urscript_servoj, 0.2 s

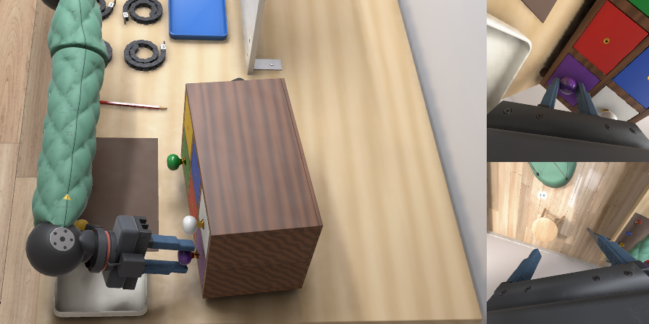R joints 107 27 -85 122 -71 93 -84, 541 48 400, 0 0 -100, 0 100 0, 110. L joints 65 39 -80 77 2 -96 37, 985 464 74, 45 84 -31, -23 44 87, 33. Torso joints 677. Camera 1497 42 1222, -42 43 -80, 61 79 10
servoj([1.8713, 0.4682, -1.4805, 2.1267, -1.2320, 1.6188, -1.4638]) # right
rq_move(0) # right
servoj([1.1387, 0.6881, -1.3988, 1.3444, 0.0369, -1.6696, 0.6477]) # left
rq_move(179) # left
set_torso([0.677])

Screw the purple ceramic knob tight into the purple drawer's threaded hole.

servoj([1.1564, 0.6930, -1.4337, 1.3491, 0.0531, -1.6654, 0.5180]) # left
rq_move(197) # left
